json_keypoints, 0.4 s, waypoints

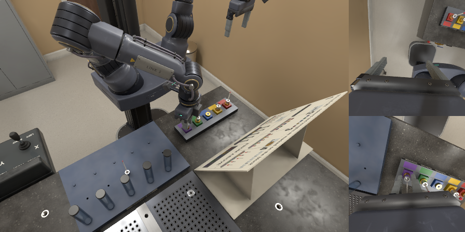R 444 -115 63, 0 0 -100, -31 95 0, 23. L 311 301 239, 0 0 -100, 0 -100 0, 110. Base. Camera 762 -464 664, -48 43 -77, 67 74 0
{"right": {"points": [444.4, -115.3, 182.5, 451.1, -135.4, 62.5, 437.7, -94.4, 62.6]}, "left": {"points": [311.1, 300.9, 359.2, 310.9, 236.0, 239.2, 310.9, 366.0, 239.2]}, "base": [0.0, 0.0, 0.000]}

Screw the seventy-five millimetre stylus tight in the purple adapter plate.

{"right": {"points": [443.7, -115.2, 182.4, 445.8, -124.9, 62.4, 441.4, -104.9, 62.4]}, "left": {"points": [310.9, 300.6, 359.3, 310.8, 235.7, 239.2, 310.8, 365.7, 239.3]}, "base": [0.2, 0.0, 0.001]}
